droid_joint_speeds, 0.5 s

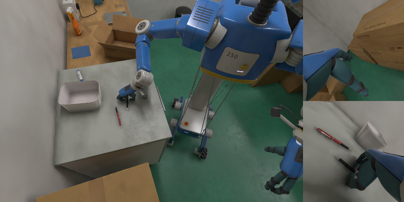R joints -25 63 4 125 22 -89 94, 351 -508 896, 0 0 -100, 33 -94 0, 12, tips 17 28 107, 18 66 107, 6 43 74. L joints 75 49 -43 105 58 -98 60, 603 99 1208, 0 0 -100, -100 0 0, 96, tips 15 12 123, 21 -106 124, 4 -106 125. Torso joints 682. Base. Camera 795 -248 1731, -50 -12 -86, -30 95 4

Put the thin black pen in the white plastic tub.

[0.00, 0.00, 0.00, 0.00, 0.00, 0.00, 0.00, 0.97, 0.002, 0.010, 0.000, 0.002, -0.016, 0.000, 0.000, 0.000, 0.000, 0.00, 0.00, 0.00, 0.00, 0.00, 0.00, 0.00, 0.00, 0.000, 0.000, 0.000, 0.000, 0.000, 0.000, 0.000, 0.000, 0.000, 0.000, 0.000, 0.000, 0.000]
